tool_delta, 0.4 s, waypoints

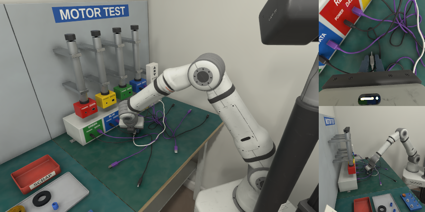R -129 598 806, 3 85 53, 100 0 -6, 18. Base. Camera 616, 0 49 87, 100 0 0

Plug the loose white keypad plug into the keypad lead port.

R495500497 B500500500
